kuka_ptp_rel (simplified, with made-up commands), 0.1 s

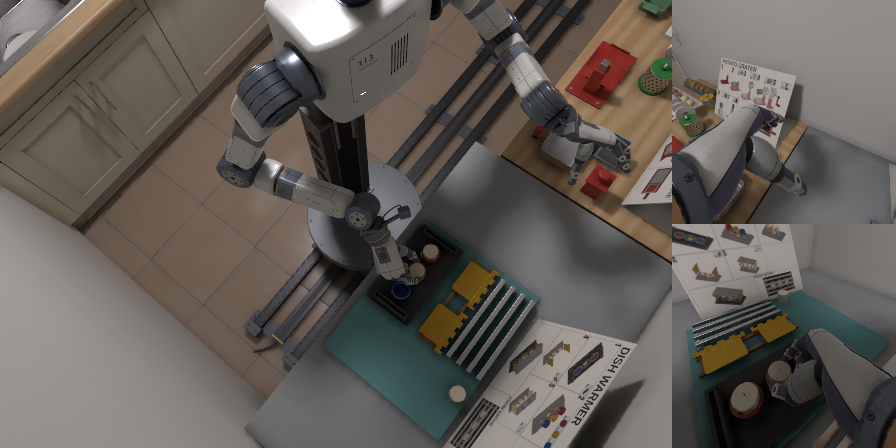R joints -20 18 -25 115 -25 -48 94, 415 -132 60, 37 46 -80, 78 -63 0, 21, tips 16 22 124, 15 70 125, 7 45 62, -10 43 56, -22 42 51. L joints 6 30 -16 127 -11 -85 98, 535 287 260, 59 -20 -78, -45 -89 -11, 96, tips 15 12 123, 21 -106 124, 4 -106 125, -13 -107 122, -28 -104 102. Torso joints 896. Base. Camera 650 -416 1421, -32 14 -94, 61 79 -9

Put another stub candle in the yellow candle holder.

R: GRIP(25.3)
R: SET_thumb({thumb_x -0.3, thumb_y -2.7, thumb_z 0.0})
R: SET_index({index_x -0.1, index_y 2.4, index_z 0.1})
